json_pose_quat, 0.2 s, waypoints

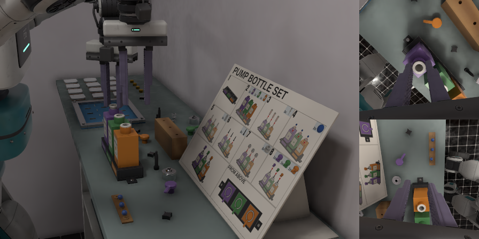R 391 -160 229, 0 0 -100, -100 5 0, 35. L 351 92 145, 0 0 -100, 91 -42 0, 26. Base. Camera 307 -1092 509, 18 93 -33, 98 -18 2
{"right": {"position": [0.391, -0.160, 0.229], "rotation": [0.000, -0.690, 0.723, 0.000], "gripper": 0.035}, "left": {"position": [0.351, 0.092, 0.145], "rotation": [0.001, -0.844, -0.537, 0.000], "gripper": 0.026}, "base": [0.000, 0.000, 0.000]}

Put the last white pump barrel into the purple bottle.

{"right": {"position": [0.390, -0.160, 0.229], "rotation": [0.001, -0.691, 0.723, 0.000]}, "left": {"position": [0.351, 0.092, 0.142], "gripper": 0.041}}
